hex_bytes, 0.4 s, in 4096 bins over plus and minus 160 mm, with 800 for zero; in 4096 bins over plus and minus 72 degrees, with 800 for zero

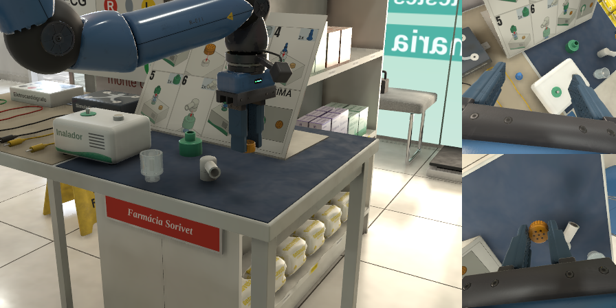R 27 275 881, 1 100 0, -70 1 -71, 28. L -311 114 1145, 66 75 8, 24 -11 -96, 94. Camera 349, 0 32 95, 100 0 0

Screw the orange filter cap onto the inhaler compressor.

34D92066B7F8802424CE7800800800800800800000
